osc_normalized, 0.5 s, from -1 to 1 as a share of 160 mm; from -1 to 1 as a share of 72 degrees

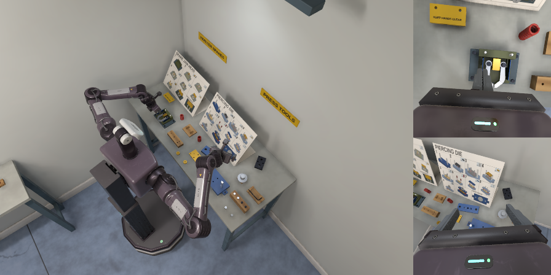R 438 -311 1208, 65 20 -73, 29 -96 0, 110. L 487 350 919, 32 -5 -94, -16 -99 0, 1. Base. Camera -188 -745 2591, 38 35 -85, 69 -72 1

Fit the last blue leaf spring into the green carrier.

[-0.002, 0.000, 0.001, 0.000, 0.000, 0.000, -1.00, -0.004, 0.003, -0.028, 0.000, 0.000, 0.000, 1.00, 0.000, 0.000, 0.000]
